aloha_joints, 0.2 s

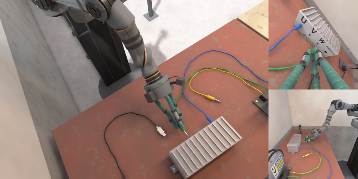R joints 63 -88 75 88 46 -43 89, 717 22 55, 79 -1 -61, 61 -1 79, 17. Torso joints 879. Camera 879 -147 789, -48 12 -87, 52 84 -16
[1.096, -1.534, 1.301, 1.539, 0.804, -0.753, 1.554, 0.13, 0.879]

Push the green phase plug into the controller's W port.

[1.097, -1.526, 1.317, 1.518, 0.781, -0.758, 1.563, 0.00, 0.879]
